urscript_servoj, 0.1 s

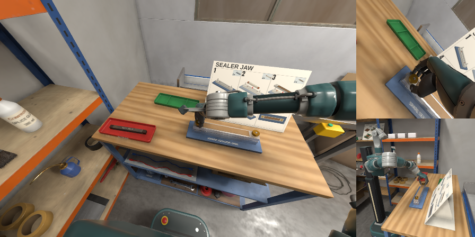R joints 112 33 -118 120 58 -58 85, 506 -4 82, 0 0 -100, 97 26 0, 31, tips 11 24 124, 22 71 126, 3 69 126, -12 64 122, -28 67 110. Torso joints 599. Base. Camera 130 14 518, 65 14 -75, 21 -98 0
servoj([1.9468, 0.5675, -2.0656, 2.0873, 1.0060, -1.0051, 1.4877])
rq_move(173)
set_thumb([0.011, 0.024, 0.124])
set_index([0.022, 0.071, 0.126])
set_middle([0.003, 0.069, 0.126])
set_ring([-0.012, 0.064, 0.122])
set_little([-0.028, 0.067, 0.110])
set_torso([0.599])
set_base([0.000, 0.000, 0.0000])

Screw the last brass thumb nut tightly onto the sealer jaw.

rq_move(104)
set_thumb([0.014, 0.009, 0.125])
set_index([0.021, 0.086, 0.126])
set_middle([0.004, 0.085, 0.126])
set_ring([-0.012, 0.082, 0.122])
set_little([-0.029, 0.086, 0.109])
set_base([0.000, 0.000, -0.0004])
